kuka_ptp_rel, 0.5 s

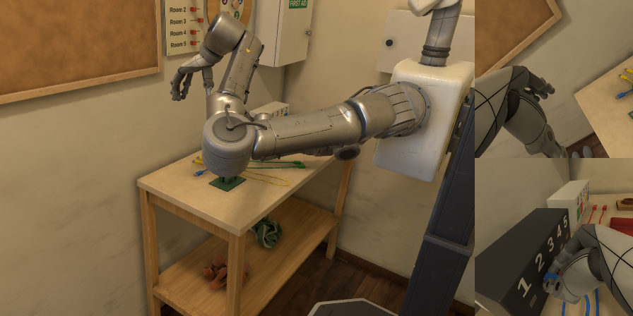R joints 34 9 -37 77 -27 -91 139, 751 -161 879, 68 6 -73, 10 -99 1, 2, tips 16 38 134, 17 63 134, 7 49 67, -11 47 60. L joints 51 68 -22 127 66 -98 57, 597 315 1191, 0 0 -100, -100 0 0, 104, tips 9 10 133, 25 -112 135, 6 -113 135, -11 -113 131. Torso joints 761. Base. Camera -98 1106 1511, 51 -74 -43, -81 -58 5

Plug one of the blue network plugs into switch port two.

R: PTP_REL {A1 -0.74, A2 0.02, A3 -0.05, A4 1.44, A5 -0.51, A6 -0.71, A7 -0.29}
R: GRIP(0.0)
R: SET_thumb({thumb_x -2.2, thumb_y -19.8, thumb_z 7.4})
R: SET_index({index_x -3.1, index_y 18.0, index_z 7.5})
L: PTP_REL {A1 -0.11, A2 0.21, A3 0.27, A4 0.42, A5 0.18, A6 -0.09, A7 0.22}
SET_base({forward 0.3, left 0.0, turn_left 0.04})
